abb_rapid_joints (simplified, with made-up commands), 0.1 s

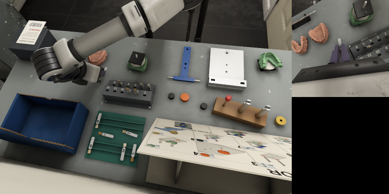R joints 1 97 104 71 59 102 135, 654 -311 50, -43 24 -87, 44 90 3, 8. Torso joints 647. Base. Camera 1018 -112 609, -42 -7 -90, 2 100 -9
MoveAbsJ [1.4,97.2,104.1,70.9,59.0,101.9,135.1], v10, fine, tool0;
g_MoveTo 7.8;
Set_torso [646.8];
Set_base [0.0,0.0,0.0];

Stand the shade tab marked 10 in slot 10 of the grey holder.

MoveAbsJ [-4.6,102.0,103.2,80.9,63.7,95.6,130.6], v400, fine, tool0;
g_MoveTo 0.0;
